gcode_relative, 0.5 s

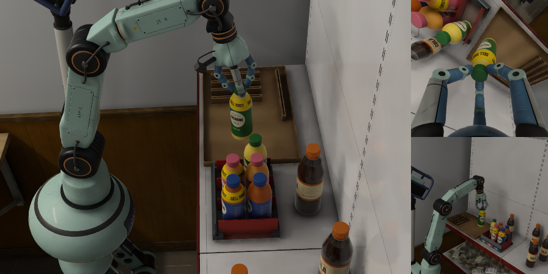R 450 -58 246, 22 -10 -97, -7 99 -12, 25, tips 0 -21 146, 19 11 146, -16 10 145. Base. Camera 393 -1190 1199, -3 71 -70, 100 -2 -6

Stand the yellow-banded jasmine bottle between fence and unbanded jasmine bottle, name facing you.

G91 G1 X-16.6 Y-44.9 Z4.9 A0.2 B0.2 C-26.0 S10.5
